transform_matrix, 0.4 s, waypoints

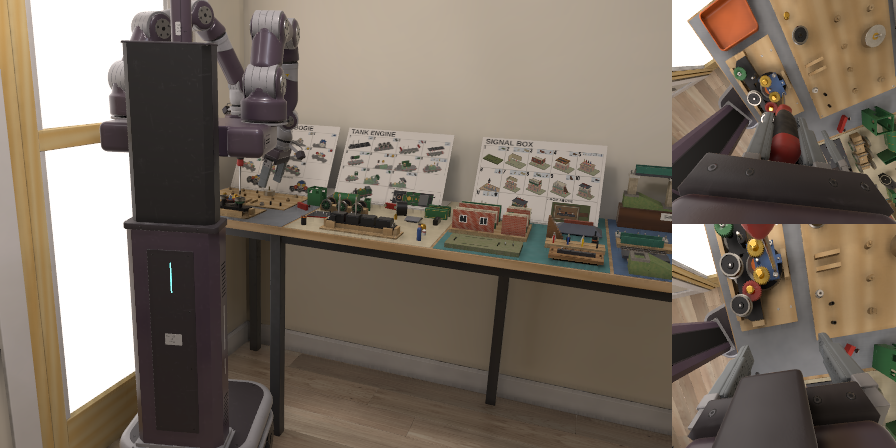R 367 -145 113, 9 29 -95, 96 -30 0, 94. L 406 -33 205, -1 0 -100, 58 -82 -1, 30. Base. Camera -1618 -545 507, 96 8 -26, 9 -100 3
right matrix: 0.283 0.955 0.085 0.367 0.910 -0.296 0.289 -0.145 0.302 -0.004 -0.953 0.113; gripper: 0.094
left matrix: 0.816 0.579 -0.007 0.406 0.579 -0.816 0.003 -0.033 -0.004 -0.007 -1.000 0.205; gripper: 0.030
base: 0.000 0.000 0.000

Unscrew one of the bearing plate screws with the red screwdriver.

right matrix: 0.283 0.955 0.085 0.367 0.910 -0.296 0.290 -0.145 0.302 -0.005 -0.953 0.113
left matrix: 0.804 0.594 -0.007 0.404 0.594 -0.804 0.003 -0.035 -0.004 -0.007 -1.000 0.199; gripper: 0.021
